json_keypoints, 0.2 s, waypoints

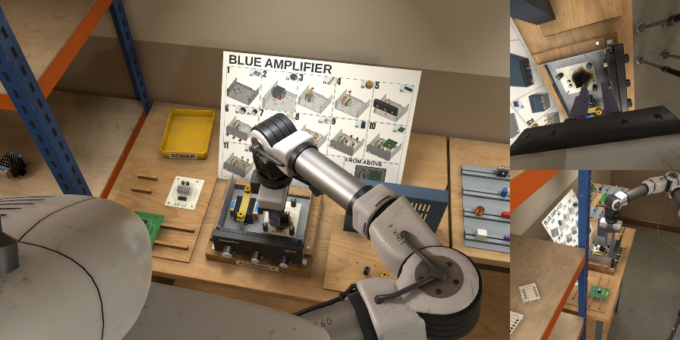R 640 -71 118, 0 0 -100, -100 -1 0, 24. Base. Camera 75 -190 961, 61 17 -77, 21 -98 -4
{"arm": {"points": [639.9, -71.2, 237.6, 662.0, -70.8, 117.6, 618.1, -71.2, 117.6]}, "base": [0.0, 0.0, 0.000]}

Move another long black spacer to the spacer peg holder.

{"arm": {"points": [644.6, -49.3, 237.5, 666.8, -49.2, 117.6, 622.9, -49.0, 117.5]}, "base": [-0.1, 0.0, 0.000]}
